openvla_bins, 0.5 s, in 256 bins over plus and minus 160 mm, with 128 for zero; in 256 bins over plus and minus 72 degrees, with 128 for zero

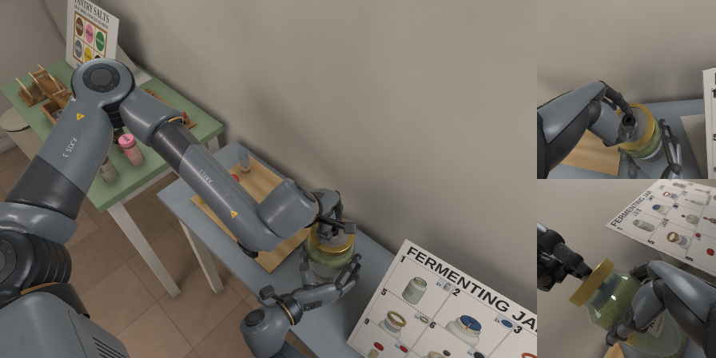R 137 174 781, 27 -70 66, 96 16 -22, 96, tips 17 -14 121, 29 109 122, 6 105 125, -18 104 121. L 132 104 717, 26 70 67, -32 72 -62, 7, tips 13 -30 122, 25 -62 124, 6 -45 63, -14 -43 57. Base. Camera 1630, -6 -63 -77

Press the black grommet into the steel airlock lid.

128 128 128 128 128 128 238 128 129 128 128 128 128 128 128 128 128 128 128 128 127 127 128 128 128 29 122 152 137 130 105 138 128 128 128 128 128 128 128 128 128
